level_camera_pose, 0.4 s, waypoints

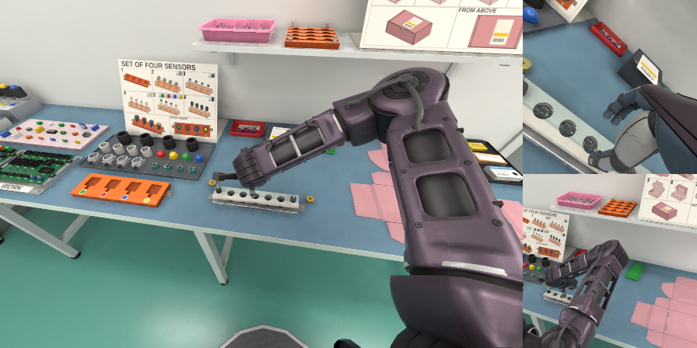R -20 449 379, -3 100 2, 16 -1 99, 42, tips 12 11 105, 20 66 105, 5 66 105, -8 36 47, -18 35 42. Base. Head -12 46. Camera 524, 0 72 69, 100 0 0
R495612345497600502516499599042t500500500i500500500m500500500r500500500l500500500 B500500500 E500500

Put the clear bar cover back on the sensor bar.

R495613345497600502516499599027t503530493i498482497m499487497
